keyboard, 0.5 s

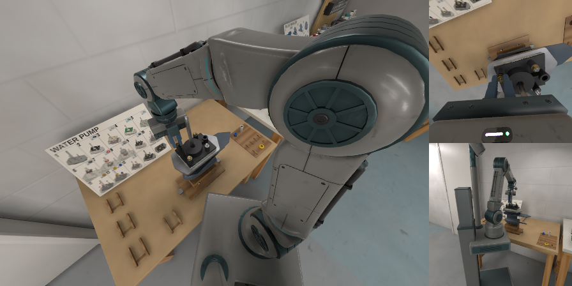R -137 425 299, 5 99 -9, 86 0 50, 12. Base. Head 9 55. Camera 739, 0 82 58, 100 0 0

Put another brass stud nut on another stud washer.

> s1 q47 z15
